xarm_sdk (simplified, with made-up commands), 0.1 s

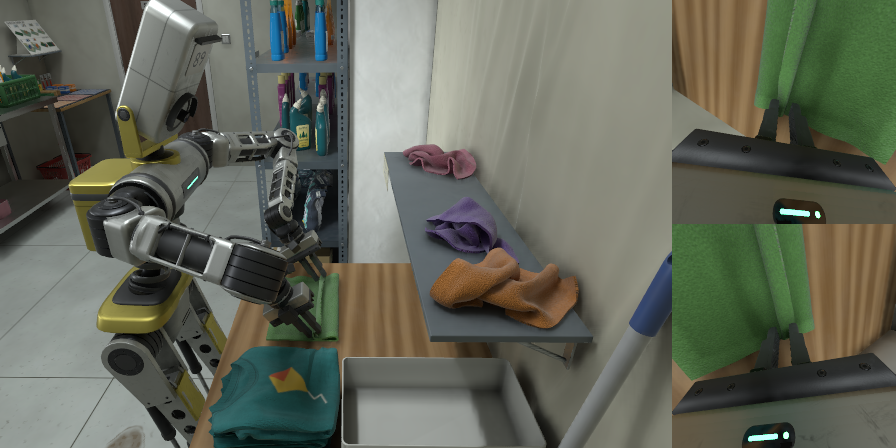R 377 -89 855, 53 10 -84, 85 1 53, 16. L 379 151 855, 52 -10 -85, -85 0 -53, 16. Base. Camera 462 -931 1559, -3 89 -45, 100 3 -1
right.set_servo_cartesian([377.3, -89.4, 854.9, 147.8, -4.9, 93.5])
right.set_gripper_position(121)
left.set_servo_cartesian([379.4, 151.3, 854.9, -148.1, -4.9, -93.2])
left.set_gripper_position(125)
base.move(0.0, 0.0, 0.0)

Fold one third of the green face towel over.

right.set_servo_cartesian([365.1, -89.2, 854.8, 147.7, -4.9, 93.5])
left.set_servo_cartesian([368.2, 151.6, 855.9, -148.1, -4.9, -93.2])
